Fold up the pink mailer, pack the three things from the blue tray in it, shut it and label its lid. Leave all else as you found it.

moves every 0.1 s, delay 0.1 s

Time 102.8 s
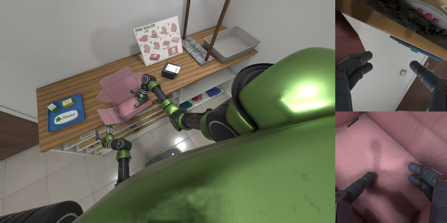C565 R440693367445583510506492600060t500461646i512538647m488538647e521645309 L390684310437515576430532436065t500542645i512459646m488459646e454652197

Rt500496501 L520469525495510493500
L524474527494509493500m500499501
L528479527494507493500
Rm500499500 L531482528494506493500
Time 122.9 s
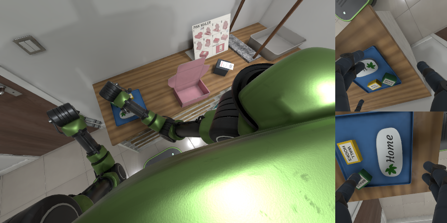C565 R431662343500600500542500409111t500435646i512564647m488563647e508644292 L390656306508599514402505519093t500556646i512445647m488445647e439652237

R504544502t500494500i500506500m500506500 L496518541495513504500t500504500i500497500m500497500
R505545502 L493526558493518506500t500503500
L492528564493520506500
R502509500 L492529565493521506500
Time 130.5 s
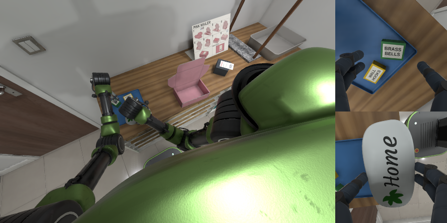C565 R457660321500600500541500409078t500451645i512547647m488547647e531653279 L401671361500600500414500552092t500555645i512445647m488446646e437638271

L498541500500501500500t500494500i500505500m500505500
L498543500t500495500i500505500m500505500
L500537499t500499500i500501500m500501500
L501529499t500491500i500507500m500508500
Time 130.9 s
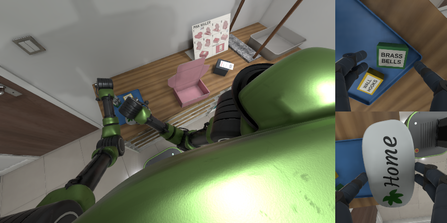C565 R457660321500600500541500409078t500451645i512547647m488547647e531653279 L401684361500600500415500553080t500549645i512451647m488452646e437639269

L501517499t500498500i500503500m500502500
L501508499t500492500i500506500m500506500
Lt500503500i500499500m500498500
Lt500503500i500499500
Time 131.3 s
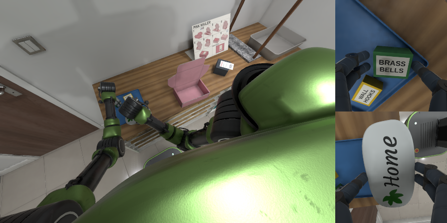C565 R457660321500600500541500409078t500451645i512547647m488547647e531653279 L401689361500600500415500553070t500543645i512455647m488456646e437640268

hold
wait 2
Lt500496500i500504500m500504500
Lt500495500i500505500m500505500
Lt500495500i500505500m500505500
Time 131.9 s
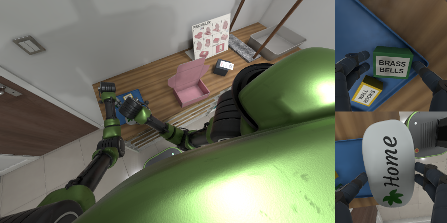C565 R457660321500600500541500409078t500451645i512547647m488547647e531653279 L401689361500600500415500553071t500545645i512456647m488456646e437640268

Lt500495500i500505500m500505500
Lt500495500i500505500m500505500
Lt500495500i500505500m500505500
Lt500499500i500505500m500505500
Lt500498500i500502500m500502500
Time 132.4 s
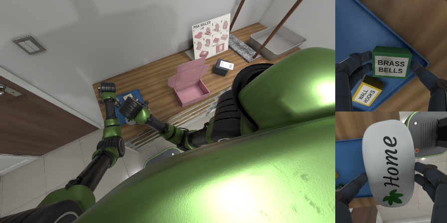C565 R457660321500600500541500409078t500451645i512547647m488547647e531653279 L401689361500600500415500553061t500540645i512462647m488462647e437640268

Lt500492499i500505499m500505499
Lt500486498i500508499m500508499
Lt500485498i500510499m500509499
Lt500485498i500511499m500511499
hold
hold
Li500512498
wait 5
L500498499
L500494499
L500488499
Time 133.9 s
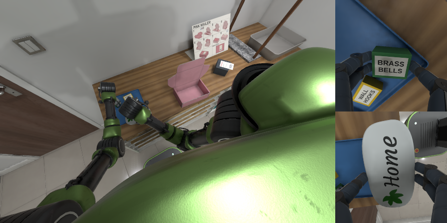C565 R457660321500600500541500409078t500451645i512547647m488547647e531653279 L401689361500600500415500553058t500538645i512462647m488462647e437640268

L501475499
L501464499
L501454499
L501452499
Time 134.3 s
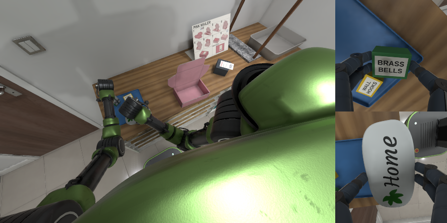C565 R457660321500600500541500409078t500451645i512547647m488547647e531653279 L401679361500600500415499553058t500538645i512462647m488462647e437639269

L501464499
hold
hold
L500497499
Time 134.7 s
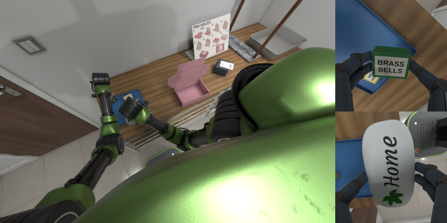C565 R457660321500600500541500409078t500451645i512547647m488547647e531653279 L401670361500600500415500553058t500538645i512462647m488462647e437638271

hold
hold
hold
L500493477500499500500
L498487454
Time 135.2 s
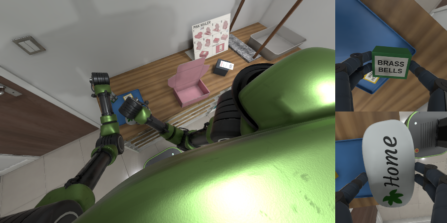C565 R457660321500600500541500409078t500451645i512547647m488547647e531653279 L401670360500600500415500552058t500538645i512462647m488462647e437638270

L497482434
L497480428
L497480426
L497480427
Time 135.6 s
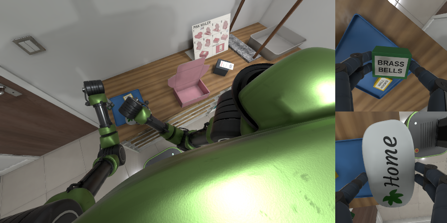C565 R457660321500600500541500409078t500451645i512547647m488547647e531653279 L399664339500600501414499552058t500538645i512462647m488462647e438647255

L497481427
L497481431
L498486449
L500492471499501500500
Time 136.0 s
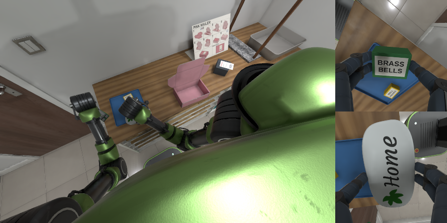C565 R457660321500600500541500409078t500451645i512547647m488547647e531653279 L398658317500600501414499552058t500538645i512462647m488462647e441652241

hold
hold
hold
hold
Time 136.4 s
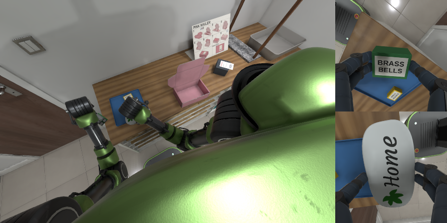C565 R457660321500600500541500409078t500451645i512547647m488547647e531653279 L398658314500600500415500553058t500538645i512462647m488462647e441652240

B500498500
B500490500
B500479500
B500467500
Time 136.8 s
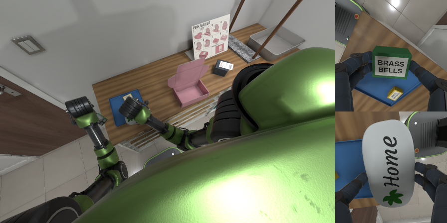C565 R458660322501600500541500409078t500451645i512547647m488547647e533653280 L399658315500600500415500553058t500538645i512462647m488462647e443652241

B500457500
B500449500
B500442500
B500436500
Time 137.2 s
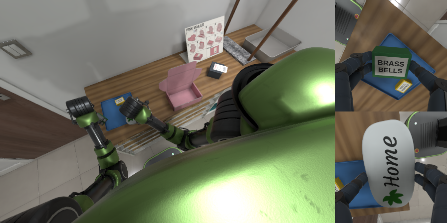C565 R458660322500600500541500409078t500451645i512547647m488547647e531653279 L399658315500600500415500553058t500538645i512462647m488462647e441652240

B500432500
B500431499
B500431499
B500433500
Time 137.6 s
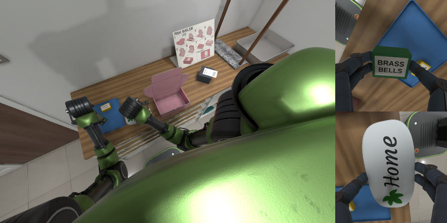C565 R457660321500600500541500409078t500451645i512547647m488547647e528653277 L398658314500600500415500553058t500538645i512462647m488462647e438652238

B500437500
B500443500
B500450500
B500458500
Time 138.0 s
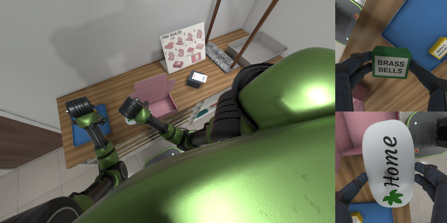C565 R457660321500600500541500409078t500451645i512547647m488547647e530653279 L398658314499600500415500553058t500538645i512462647m488462647e440652240

B500468500
B500479500
B500490500
hold
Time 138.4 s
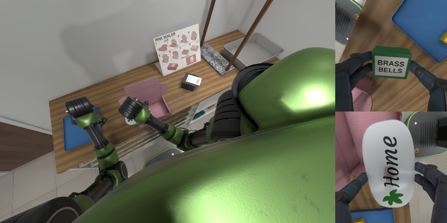C565 R457660321500600499541500409078t500451645i512547647m488547647e529653278 L398658314499600500415500553058t500538645i512462647m488462647e440652239

hold
hold
hold
hold
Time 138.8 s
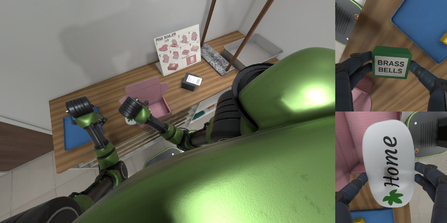C565 R458660321500600500541500409078t500451645i512547647m488547647e531653280 L399658314500600500415500553058t500538645i512462647m488462647e442652240

hold
hold
hold
R510505512
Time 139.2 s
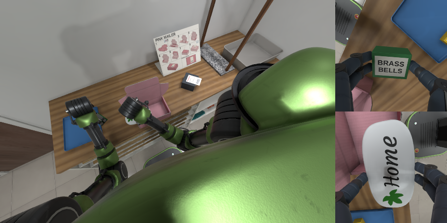C565 R457660321500600500541500409078t500451645i512547647m488547647e531653279 L398658314500600500415500553058t500538645i512462647m488462647e441652240

R521512525
R530517536
R533519540
R533519540501500500500
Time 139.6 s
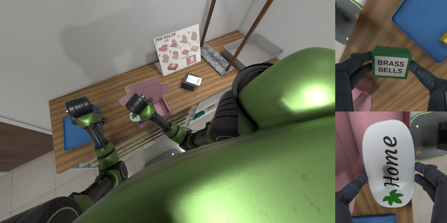C565 R465665331500600499541499409078t500451645i512547647m488547647e536654279 L398658314500600500415500553058t500538645i512462647m488462647e441652240

R531518538
R522512527
R512506514
hold
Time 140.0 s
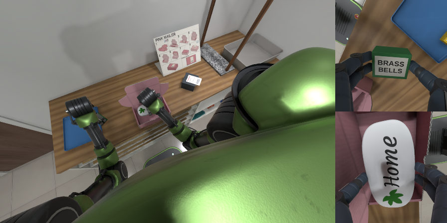C565 R472670341500600500541500409078t500451645i512547647m488547647e540654278 L398658314500600500415500553058t500538645i512462647m488462647e441652240

hold
hold
R502513499
R503528500500499500500
R503540500
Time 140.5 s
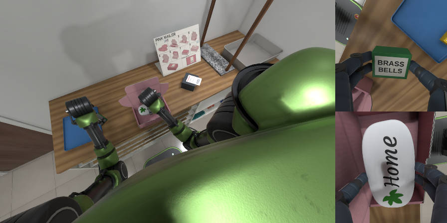C565 R473671341500600500541500409078t500451645i512547647m488547647e541654278 L398658314500600500415500553058t500538645i512462647m488462647e441652240

R502543499
R501540499
R501535499
R501527499
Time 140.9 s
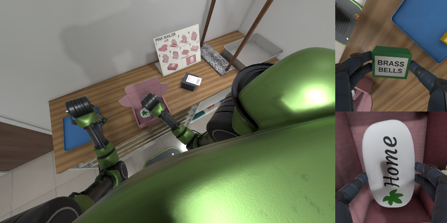C565 R473686342500600500542500409078t500451645i512547647m488547647e546655274 L398658314500600500415500553058t500538645i512462647m488462647e441652240

R501519499
R501511499
hold
hold
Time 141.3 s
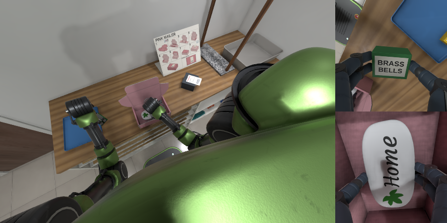C565 R473693342500600500542500409078t500451645i512547647m488547647e547655273 L398658314500600500415500553058t500538645i512462647m488462647e441652240

hold
R500500499t500511500i500491499m500491499
Rt500504500i500497500m500497500
Rt500499500i500501500m500501500
Rt500498500i500502500m500502500
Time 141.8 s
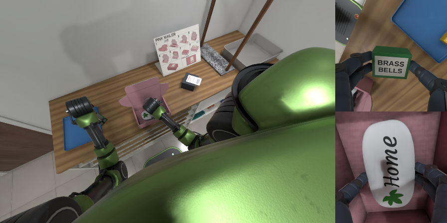C565 R473693342500600500542500409081t500450645i512547647m488548646e547655273 L398658314500600500415500553058t500538645i512462647m488462647e441652240

Rt500497500i500503500m500503500
Rt500496500i500504500m500504500
Rt500493500i500508500m500507500
hold
hold
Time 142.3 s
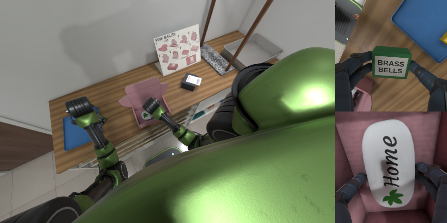C565 R473693342500600500542500409095t500443645i512555647m488555647e547655273 L398658314500600500415500553058t500538645i512462647m488462647e441652240

Rt500499500
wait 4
R501497500 L504499499500501500500
R500485500 L523502499500505500500
R500470500 L545504500500511500500
R500451500 L563506502500515500500
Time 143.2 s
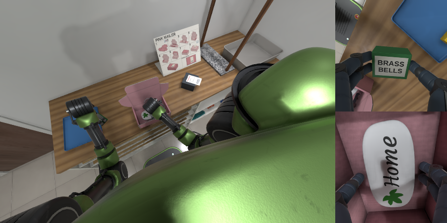C565 R473692342500600500542500409097t500442645i512556647m488556647e547655273 L400658314500600500416500554058t500538645i512462647m488462647e442652240

R502439498501501500500 L570507504500517500500
R508441487503504498500 L571508508500517500500
R514453472507508497500 L570508513500517499500
R524472453515510498500 L568508518500517499500
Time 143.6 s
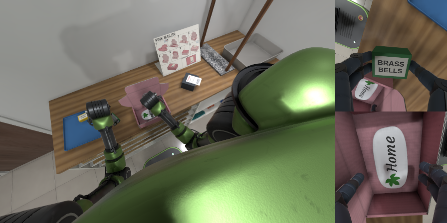C565 R474673340501600502540502408097t500442645i512556647m488556647e543655275 L424661316499600500428499569058t500538645i512462647m488462647e448654233

R531487440524511501500 L566508522500516499500
R534496438530506507500 L561507525501516499500
R533499442531500512500 L556507527501515499500
R530500451530493516500 L550507529500514499500
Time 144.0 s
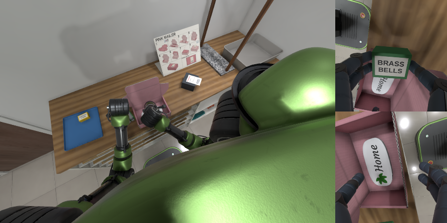C565 R482668325501597523530522407097t500442645i512556647m488556647e561653268 L442663323499600500440500580058t500538645i512462647m488462647e450653236

R526501458526489519500 L545507532500513499500
R522501464523485520500 L541506533500512499500
R516500473517487517500 L531504526500510499500
R509500483510491510500 L519502515
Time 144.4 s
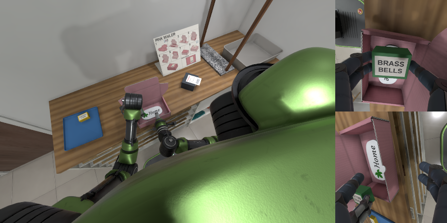C565 R491668309477581553530558424097t500442645i512556647m488556647e595640287 L459666334500600500455500589058t500538645i512462647m488462647e454651245

hold
R500500496
L499499498
L499499499501500500500
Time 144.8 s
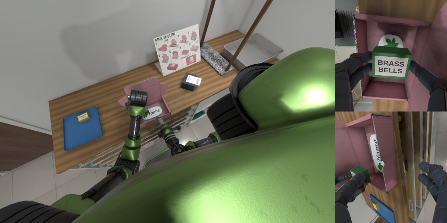C565 R492668307469576556530564430097t500442645i512556647m488556647e596638292 L462667337500600499458501591058t500538645i512462647m488462647e454651246

hold
hold
L498512499500501500500
L497525498
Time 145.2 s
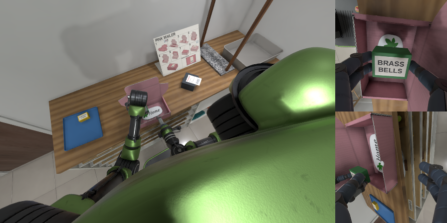C565 R493668307469577556530564430097t500442645i512556647m488556647e596638292 L462667337500600500458500591058t500538645i512462647m488462647e454651246

L497536497500501500500
L498538498
L499535499
L499529499
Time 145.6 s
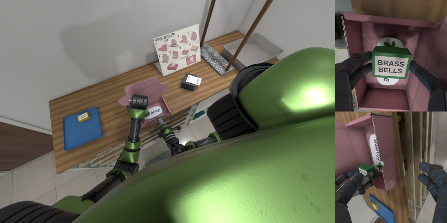C565 R493668307469577556531564430097t500442645i512556647m488556647e596638292 L461678337500600500459500591058t500538645i512462647m488462647e453652241

L499522499
L500516498
L500509499
L500504499
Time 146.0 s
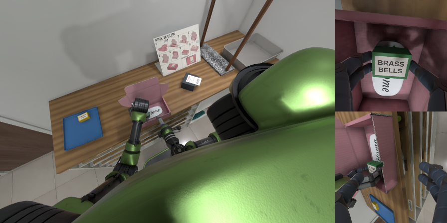C565 R493668307469577556531564430097t500442645i512556647m488556647e596638292 L461685337500600500459500591058t500538645i512462647m488462647e453652239

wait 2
Lt500490499i500509499m500509499
Lt500497500i500503500m500503500
Lt500501500i500499500m500499500
Lt500502500i500498500m500498500
Lt500503500i500497500m500497500
Lt500504500i500496500m500496500
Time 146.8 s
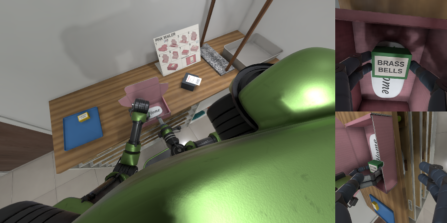C565 R493668307469577556531564430097t500442645i512556647m488556647e596638292 L461686337500600500459500591063t500540645i512460647m488460647e453652239

Lt500507500i500494500m500494500
Lt500505500i500496500m500496500
hold
hold
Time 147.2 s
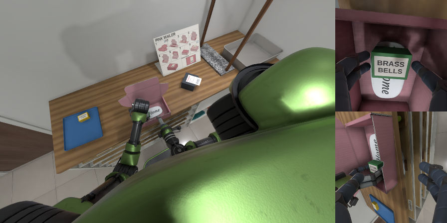C565 R493668307469577556531564430097t500442645i512556647m488556647e596638292 L461686337500600500459500591074t500546645i512455647m488455647e453652239

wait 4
L500497498
L500487499
L500473499
L500455499
L499442497
